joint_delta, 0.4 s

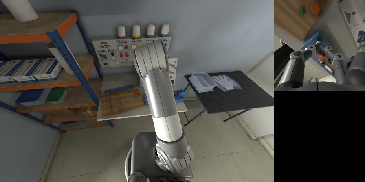R joints -32 35 -33 109 13 50 5, 576 52 966, 1 -1 -100, 84 -55 1, 0, tips 0 -12 176, 30 125 157, 0 8 178, -30 122 160. Torso joints 820. Base. Camera 15 158 1682, 61 1 -79, 2 -100 0

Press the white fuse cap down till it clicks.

R508517510498515485498500t500505498i500490508m500490496r500496503 B500500500
